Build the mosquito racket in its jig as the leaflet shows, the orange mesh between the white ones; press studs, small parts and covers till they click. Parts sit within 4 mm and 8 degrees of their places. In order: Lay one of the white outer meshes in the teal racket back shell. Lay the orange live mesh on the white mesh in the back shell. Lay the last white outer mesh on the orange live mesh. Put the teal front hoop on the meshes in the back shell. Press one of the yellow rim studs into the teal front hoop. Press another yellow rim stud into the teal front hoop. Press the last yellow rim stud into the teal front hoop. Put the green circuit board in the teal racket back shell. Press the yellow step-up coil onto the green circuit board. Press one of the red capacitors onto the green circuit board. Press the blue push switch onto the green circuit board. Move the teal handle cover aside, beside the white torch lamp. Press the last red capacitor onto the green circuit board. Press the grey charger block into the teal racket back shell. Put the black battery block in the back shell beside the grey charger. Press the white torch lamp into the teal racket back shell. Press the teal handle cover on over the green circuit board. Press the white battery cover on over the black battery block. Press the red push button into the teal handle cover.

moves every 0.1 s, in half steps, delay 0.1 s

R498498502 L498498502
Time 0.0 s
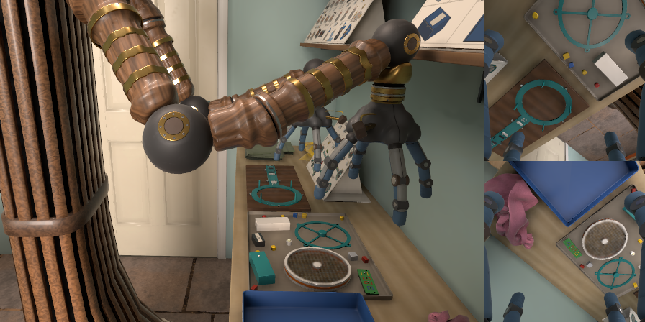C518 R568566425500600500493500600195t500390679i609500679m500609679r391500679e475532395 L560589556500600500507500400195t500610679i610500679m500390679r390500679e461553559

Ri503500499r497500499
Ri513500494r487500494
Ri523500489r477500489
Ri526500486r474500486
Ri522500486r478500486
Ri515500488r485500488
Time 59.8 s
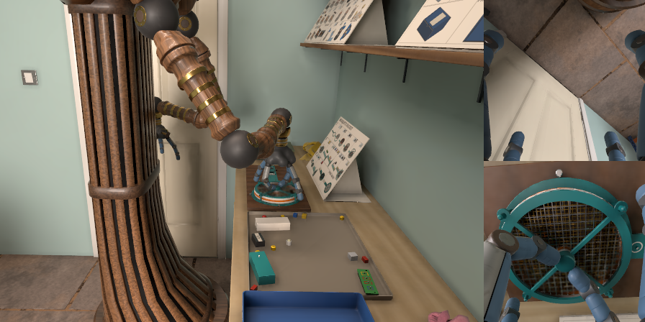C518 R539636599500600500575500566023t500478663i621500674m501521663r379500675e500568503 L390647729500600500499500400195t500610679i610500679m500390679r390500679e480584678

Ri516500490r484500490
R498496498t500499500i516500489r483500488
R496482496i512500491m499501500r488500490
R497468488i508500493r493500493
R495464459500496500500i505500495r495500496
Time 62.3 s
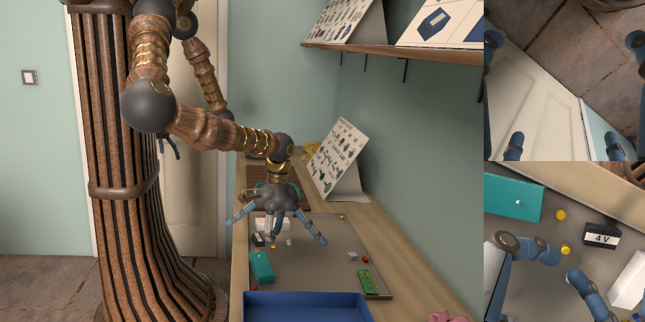C518 R528637500500600500536500593020t500480663i646500657m500520663r354500658e454528437 L390647728500600500499500400195t500610679i610500679m500390679r390500679e480584678

hold
hold
R498498502
hold
hold
R500498504
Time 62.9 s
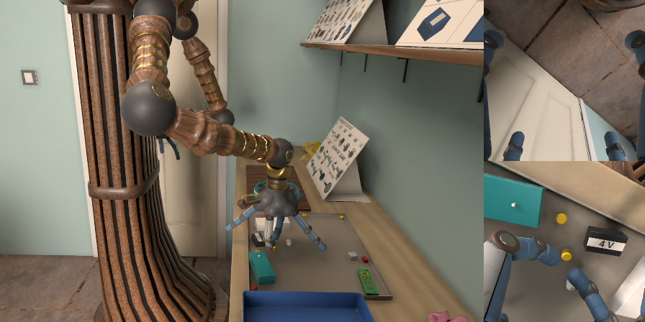C518 R528640500500600500536500593020t500480663i646500657m500520663r355500659e454529438 L390647728500600500499500400195t500610679i610500679m500390679r390500679e480584678

hold
hold
hold
R498512504
R497526506
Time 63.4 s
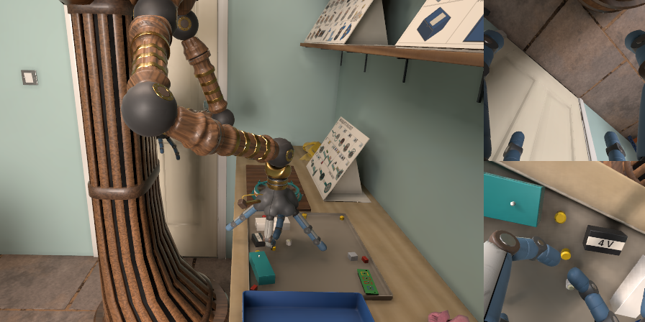C518 R528640500500600500536500593020t500480663i646500657m500520663r355500659e454529438 L390647728500600500499500400195t500610679i610500679m500390679r390500679e480584678

R500526504
R500516502
R498508502
hold
hold
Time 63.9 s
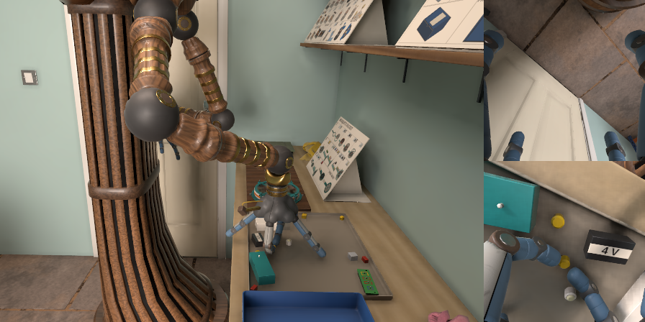C518 R528645501500600500536500593020t500480663i646500657m500520663r355500659e455532439 L390647728500600500499500400195t500610679i610500679m500390679r390500679e480584678

Rt500503500m500497500r499500499
Rt500505500m500495500
Rt500505500m500495500
Rt500505500m500495500
Rt500505500m500495500
Rt500500499m500499499
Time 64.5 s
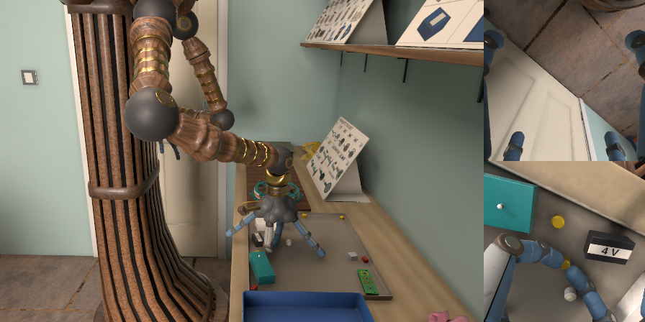C518 R528645501500600500536500593010t500485663i646500657m500515663r356500659e455532439 L390647728500600500499500400195t500610679i610500679m500390679r390500679e480584678

Rt500502498i498500502m500496497r500500499
Rt500502497i494500505m500496496r503500503
Rt500503498i492500507m500496497r505500504
Ri493500506r504500503
R498498502i493500505r504500503
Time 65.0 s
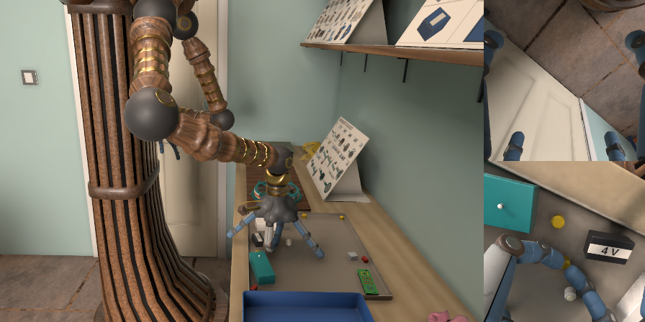C518 R528645501500600500536500593008t500486662i641500662m500514663r360500663e455532439 L390647728500600500499500400195t500610679i610500679m500390679r390500679e480584678

R498494502i496500503r506500504
R498490500
R498486500i496500503r505500504
R498482502i496500503r506500504
R498474502i497500502r504500502
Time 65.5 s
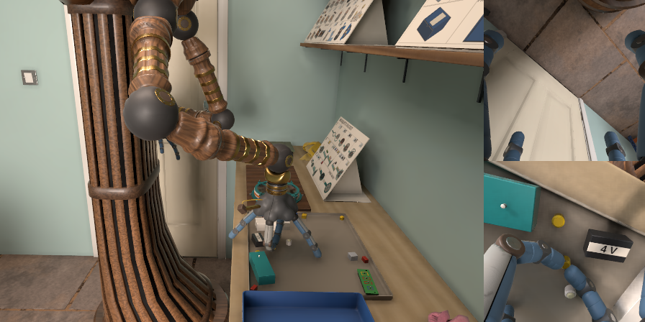C518 R528643501500600500536500593008t500486662i635500667m500514663r367500668e455531439 L390647728500600500499500400195t500610679i610500679m500390679r390500679e480584678

R500470502r499500499
R500480500r501500500
Ri499500501r503500501
hold
hold
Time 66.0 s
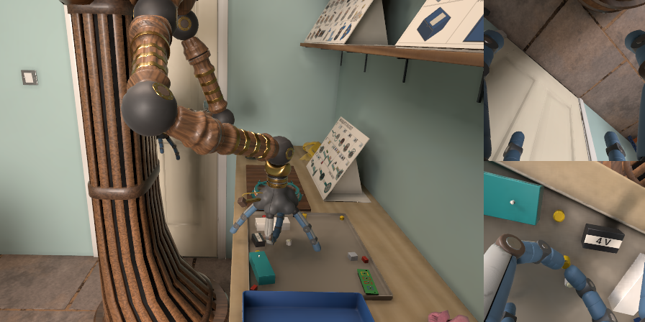C518 R528638501500600500536500593008t500486663i632500669m500514663r372500671e455529438 L390647728500600500499500400195t500610679i610500679m500390679r390500679e480584678

R498472504i502500498
R501444510
R506436535
R513446564500502502500i498500501
R520468587500504502500i495500503
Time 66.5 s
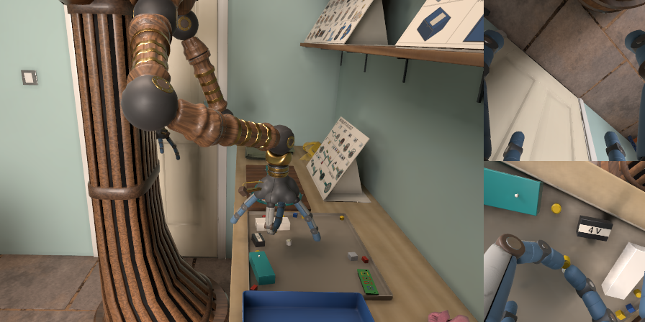C518 R529629504501600500536500593008t500486663i633500668m500514663r374500671e456526437 L390647728500600500499500400195t500610679i610500679m500390679r390500679e480584678

R523488597500504500500
R523498599500504500500i495500503
R521498599500504500500
R521498599500504498500
R521500599500504498500
